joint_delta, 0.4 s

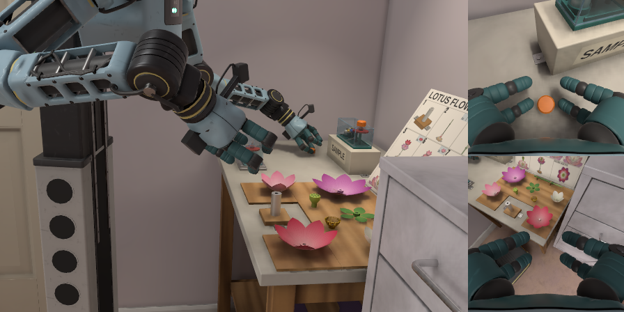R joints -51 19 47 137 86 -73 32, 298 -330 1002, 56 49 -67, 66 -75 0, 41, tips 19 -28 113, 19 28 113, -19 28 113, -19 -29 113. L joints 4 22 28 61 66 -45 20, 508 496 796, 76 -12 -64, -15 -99 0, 34, tips 19 25 110, 19 -25 110, -19 -25 110, -19 25 110. Torso joints 802. Base. Camera 304 -1040 1218, -5 96 -29, 100 6 4

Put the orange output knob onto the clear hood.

R500501499501499500502499t500500500i500501500m500500500r500500500 L506500500484505504487501t500500500i500500500m500500500r500500500 B500500500
